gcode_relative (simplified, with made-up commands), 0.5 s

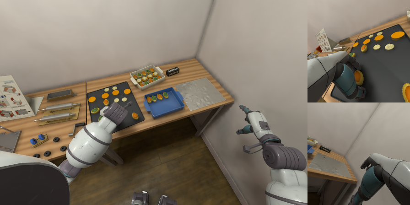R 516 -413 936, 56 -1 -83, 83 -2 56, 86, tips 21 -14 152, 22 130 153, 9 54 93. L 454 332 826, 1 2 -100, -40 -92 -2, 62, tips 21 -17 153, 33 -99 155, 9 -99 155. Base. Head 9 53. Camera 128 11 1519, 59 9 -80, 15 -99 0

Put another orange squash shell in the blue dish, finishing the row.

T1 G91 G1 X0.0 Y0.0 Z0.0 A0.0 B0.0 C0.0 S85.8
T2 G91 G1 X0.1 Y-0.1 Z-0.7 A0.0 B0.0 C0.0 S50.7
T2 M100 (thumb) -0.2 -6.4 0.0
T2 M100 (index) 0.0 5.2 0.0
T2 M100 (middle) 0.0 5.7 0.1
